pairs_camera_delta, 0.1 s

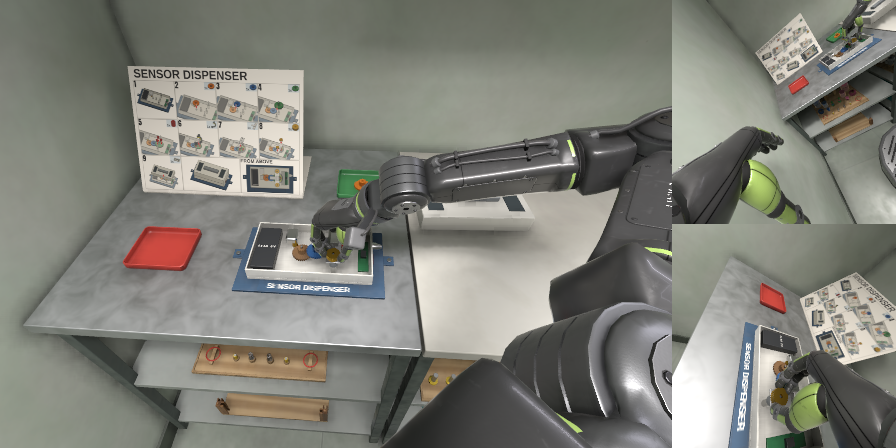R -4 54 618, -1 70 71, -85 -38 37, 18, tips 16 30 125, 24 64 125, 6 63 126, -10 41 57, -22 41 51. L -480 282 107, 0 71 71, 7 71 -70, 96, tips 15 12 123, 21 -106 124, 4 -106 125, -13 -107 122, -28 -104 102. Base. Head -36 45. Camera 1350, 0 -71 -71

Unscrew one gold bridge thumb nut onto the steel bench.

R: position x=+0 y=-2 z=+0 rotation rx=+0.0 ry=-11.3 rz=-10.6 grip=-15 thumb thumb_x=-2 thumb_y=+12 thumb_z=-4 index index_x=-1 index_y=-5 index_z=-1 middle middle_x=+0 middle_y=-6 middle_z=-2 ring ring_x=+0 ring_y=+0 ring_z=+0 little little_x=+0 little_y=+0 little_z=+0 | L: position x=+0 y=+0 z=+0 | base forward=+0 left=+0 turn_left=+0.0 | head pan=+0.1 tilt=+0.0
